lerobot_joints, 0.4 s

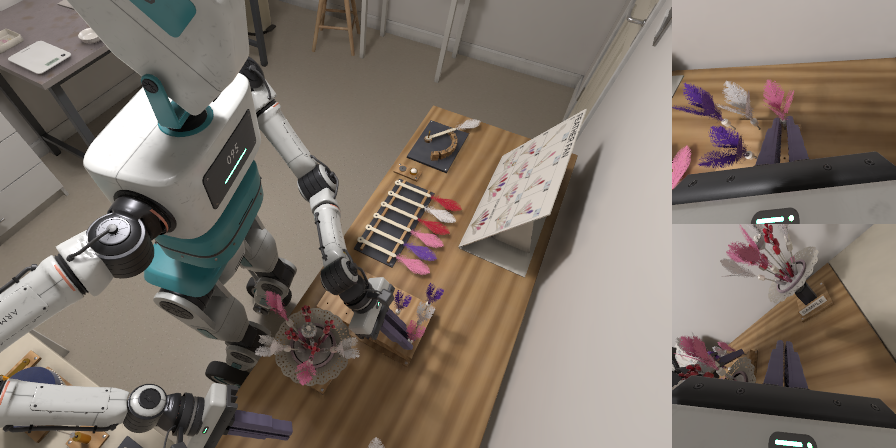R joints 79 118 -121 133 139 7 -12, 376 -398 136, 84 20 -50, -30 -59 -75, 4. L joints 44 -14 -61 70 -3 -80 58, 573 -131 71, 66 -7 -74, -10 -100 1, 11. Torso joints 373. Base. Camera 516 -488 1006, -18 55 -82, 96 29 -1
{"right_j1.pos": 79.2, "right_j2.pos": 118.2, "right_j3.pos": -120.8, "right_j4.pos": 133.3, "right_j5.pos": 139.0, "right_j6.pos": 7.4, "right_j7.pos": -11.6, "right_grip.pos": 3, "left_j1.pos": 44.4, "left_j2.pos": -13.8, "left_j3.pos": -60.9, "left_j4.pos": 70.4, "left_j5.pos": -2.5, "left_j6.pos": -80.2, "left_j7.pos": 58.0, "left_grip.pos": 9, "t1.pos": 372.6, "forward.pos": 0.0, "left.pos": 0.0, "turn_left.pos": 0.0}

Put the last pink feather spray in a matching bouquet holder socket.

{"right_j1.pos": 79.4, "right_j2.pos": 118.1, "right_j3.pos": -121.1, "right_j4.pos": 133.2, "right_j5.pos": 138.9, "right_j6.pos": 7.5, "right_j7.pos": -11.6, "right_grip.pos": 5, "left_j1.pos": 47.2, "left_j2.pos": -12.6, "left_j3.pos": -61.9, "left_j4.pos": 74.2, "left_j5.pos": 1.0, "left_j6.pos": -83.6, "left_j7.pos": 58.1, "left_grip.pos": 6, "t1.pos": 373.5, "forward.pos": 0.0, "left.pos": 0.0, "turn_left.pos": 0.0}
